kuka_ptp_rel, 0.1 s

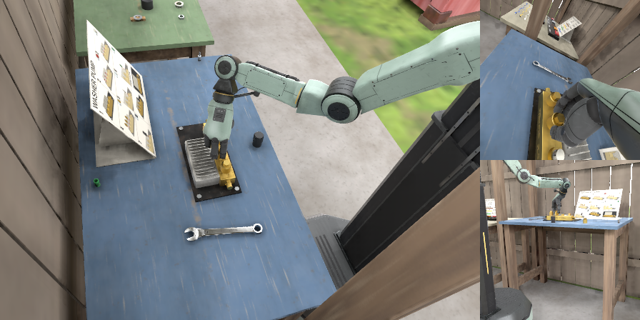R joints 43 31 58 36 -98 -102, 542 -284 932, -1 0 -100, 49 87 -1, 25, tips 19 32 148, 31 77 150, 7 76 149, -13 49 72. Torso joints 822. Base. Camera 788 372 1817, -26 -54 -80, -95 30 11

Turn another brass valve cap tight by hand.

PTP_REL {A1 0.36, A2 -3.29, A3 5.16, A4 0.04, A5 3.76, A6 7.96}
GRIP(10.2)
SET_ring({ring_x 0.0, ring_y 0.4, ring_z -1.4})
